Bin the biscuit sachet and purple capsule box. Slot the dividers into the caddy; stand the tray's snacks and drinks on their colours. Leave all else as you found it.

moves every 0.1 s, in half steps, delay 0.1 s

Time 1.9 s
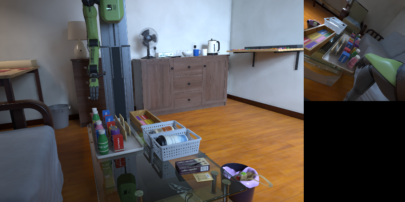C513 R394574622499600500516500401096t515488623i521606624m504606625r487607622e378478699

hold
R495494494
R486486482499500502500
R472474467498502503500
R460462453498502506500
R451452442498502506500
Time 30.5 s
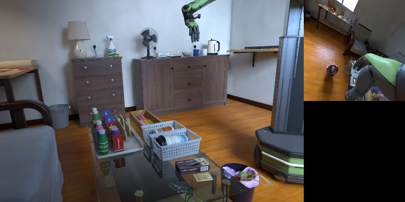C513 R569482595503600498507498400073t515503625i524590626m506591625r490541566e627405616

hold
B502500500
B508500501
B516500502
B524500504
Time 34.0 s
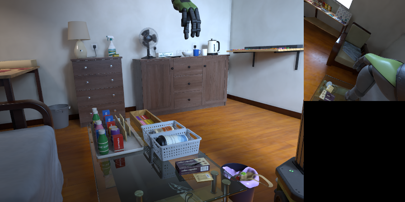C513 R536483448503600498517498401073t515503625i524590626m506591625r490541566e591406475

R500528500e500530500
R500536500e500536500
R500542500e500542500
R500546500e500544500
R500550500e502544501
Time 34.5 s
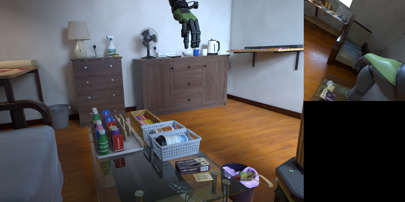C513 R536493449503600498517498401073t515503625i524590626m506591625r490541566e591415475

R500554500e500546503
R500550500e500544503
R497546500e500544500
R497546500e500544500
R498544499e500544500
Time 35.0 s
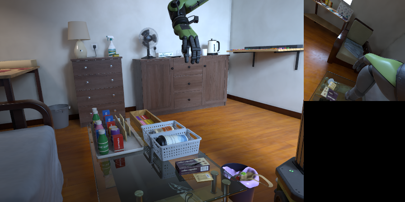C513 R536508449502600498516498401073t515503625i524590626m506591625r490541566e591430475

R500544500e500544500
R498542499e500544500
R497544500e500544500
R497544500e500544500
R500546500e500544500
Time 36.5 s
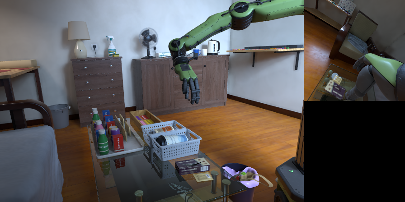C513 R536544449502600498516498401073t515503625i524590626m506591625r490541566e591465475

R498544499e500544500
R498544499e500544500
R498546499e500544500
R500546500e500544500
R499546502e500544500
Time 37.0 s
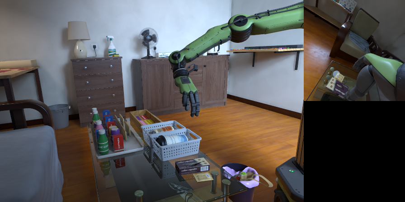C513 R536557448502600498516498401073t515503625i524590626m506591625r490541566e591477475

R499544502e500544500
R497546500e500544500
R498546499e500544500
R498544499e500544500
R500544500e500544500
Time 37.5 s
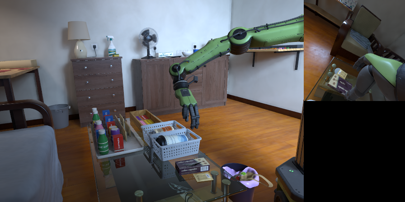C513 R536571449502600498516498401073t515503625i524590626m506591625r490541566e591492475

R500542500e500544500
R500538500e498542499
R498532499e500538497
R500524500e500530497
R500516500e500518500
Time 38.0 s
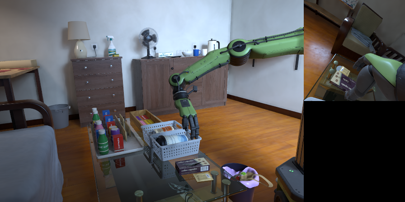C513 R535580449503600498517497401073t515503625i524590626m506591625r490541566e591503475

R500512500e500510500
hold
hold
hold
R505496484500496500500
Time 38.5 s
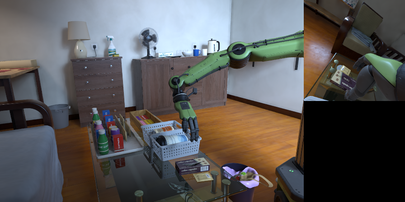C513 R535582449503600498517498401073t515503625i524590626m506591625r490541566e591505475

R506490468500490500500
R507486460500490500500
R508488466500490500500
R505492479
R502498494
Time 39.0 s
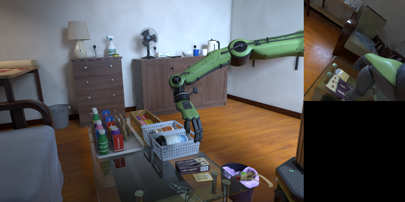C513 R537579440503600498525498403073t515503625i524590626m506591625r490541566e590502471

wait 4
R501500498
hold
hold
hold
R501504498
R501516498e500516500
R500532500e500532500
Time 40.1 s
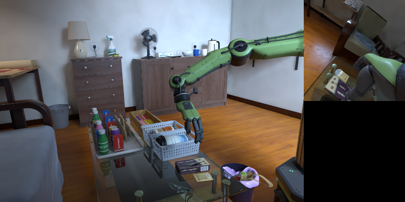C513 R537580440503600498525497403073t515503625i524590626m506591625r490541566e590503471

R499546502e500544500
R497552500e500546503
R500550500e502546501
R500544500e500544500
R498534499e500542497
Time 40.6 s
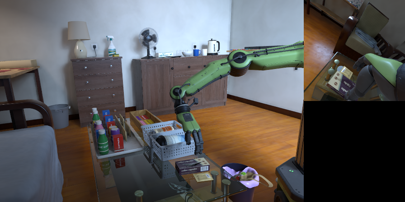C513 R537594440503600498524498403073t515503625i524590626m506591625r490541566e590515471

R498518499e500526497
hold
hold
hold
hold
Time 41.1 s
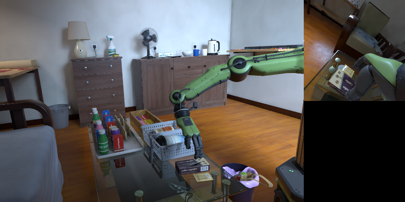C513 R537596440503600498525497403073t515503625i524590626m506591625r490541566e590519470

R500512500502504501500
R500524497502508504500
R498540496500510507500
R500550497500512510500
R501546498500510510500
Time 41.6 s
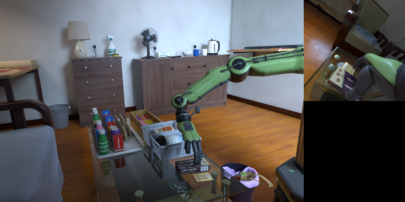C513 R536602439499600499519499402073t515503625i524590626m506591625r490541566e590519472

R501536498500506510500
R501528498500504507500
R501520498500502507500
R500510500
hold
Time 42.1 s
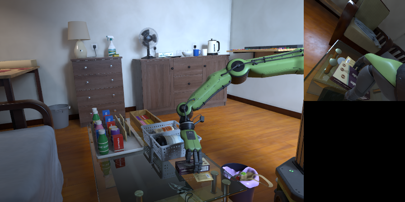C513 R536611439492600499514500401073t515503625i524590626m506591625r490541566e591522475

hold
Rt500503500i500496500m500496500
Rt500504500m500495500
Ri500496500m500495500
Rt500504500i500495500m500495500
Rt500504500m500495500
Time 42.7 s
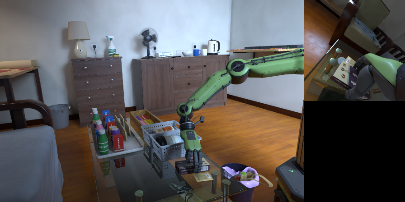C513 R536611439492600499514500401064t515507625i524585626m506585625r490541566e591522475

Rt500504500i500495500m500495500
Rt500504500i500495500m500495500
Rt500504500i500495500m500495500
Rt500499500i500495500m501500500
Rt500501500i500499500m500499500
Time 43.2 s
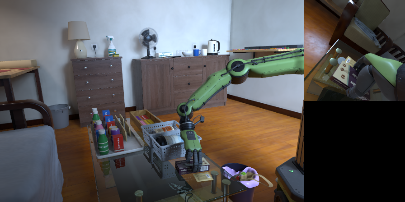C513 R536611439492600499514500401055t515510625i524579626m506580626r490541566e591522475

Rt500507499i500498499m500497499r500500499
Rt500513499i499497499m500495499r500500497
R500498500i499495500m500495499
R500488500501498496500t501512499i499493500m500493499r500500497
R500474500500496493500r500500497
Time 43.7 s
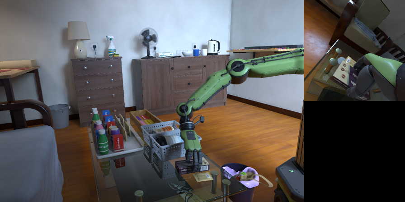C513 R536610439493600499515500401052t515512624i524579626m506579625r490541563e591522475

R507464500498492489500t501512499
R518464503496486485500r500500497
R537474507493480482500
R553486509490476480500r500501497
R561492512487474481500
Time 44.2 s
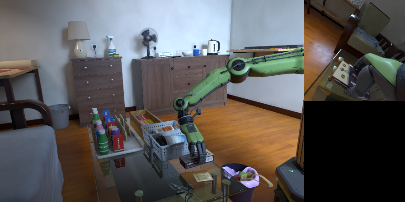C513 R542603440506600495527494404052t515511624i524578626m506579625r490541559e591521473

R562492513485474479500
R564490517485474479500r499501498
R565490520485474479500
R566492526487474478500
R566492536485476477500
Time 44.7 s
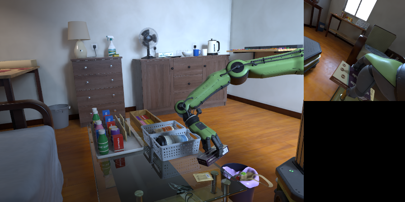C513 R560601444527595485546474415052t515511624i524578626m506579625r489542556e592523477

R564496554485482477500
R559500572487486478500
R545506587491494486500
R535514595495504494500
R534524596498510499500
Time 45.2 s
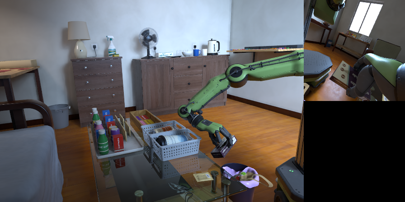C513 R576601465544587478549456425052t515511624i524578626m506579625r489542556e596529488

R535532595500514500500
R537542589499518502500
R544550582498520503500
R553556573498522503500
R557558564499524504500
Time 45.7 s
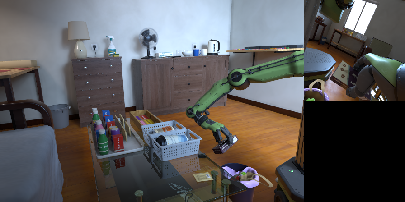C513 R587612486539587470538455419052t515511624i524578626m506579625r489542556e605535500

R563560556501524506500
R567562551502522504500
R564562544505520504500
R558558535505518504500
R545544523505516504500
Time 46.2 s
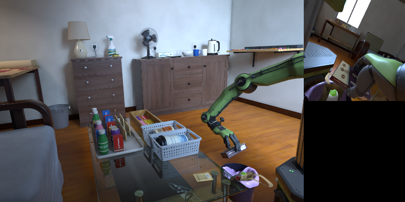C513 R604629500528589464521457412052t515511624i524578626m506579625r489542556e619542513

R529528514503510502500
R515514506
R506504502502502501500
hold
hold
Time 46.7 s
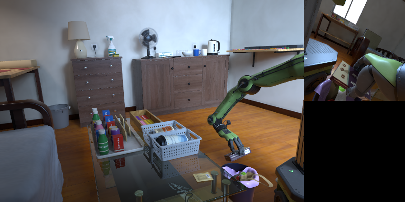C513 R609634502524590464516459410052t515511624i524578626m506579625r489542556e625545517

R498512499505502504500
R500530497510504507500
R502548497515508513500
R502562497521510515500
R502566497524510518500
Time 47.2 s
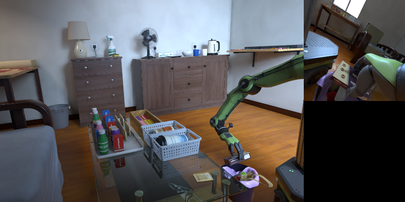C513 R609644502515595473514471405052t515511624i524578626m506579625r489542556e627546518

R504564498524510518500
R504566498521512518500
R502568497516514519500
R504562498511514515500
R503550500509514511500
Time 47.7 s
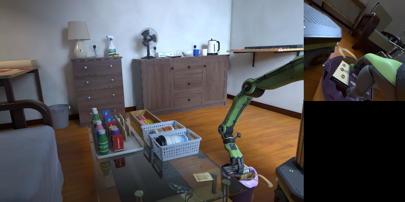C513 R609661502499599488507489401052t515511624i524578626m506579625r489542556e632550519

R501540498506512509500
R501530498505508506500
R502516501
R500504500502502501500
hold
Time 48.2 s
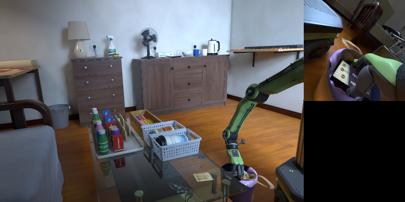C513 R609669502492600493499493400052t515511624i524578626m506579625r489542556e637557517

hold
hold
hold
R500502500t500513499i500493499m500493499r500501500
Rt500509499i500497499m500497499r500500502
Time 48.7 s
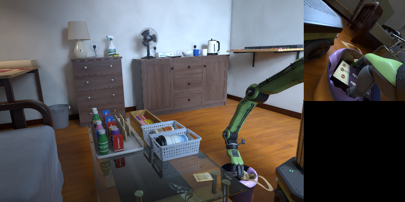C513 R609669502492599493499493400052t515511624i524578626m506579625r489543556e637558517

R500500500t500501500i500504500m500503500r501498506
R500496500500498500500t500496500i500508500m500508500r501499507
R500486500498496499500t500495500i500508500m500507500r500499506
R499474502495494496500t500495500i500506500m500505500r500499505
R499460502495490494500t500498500m500502500
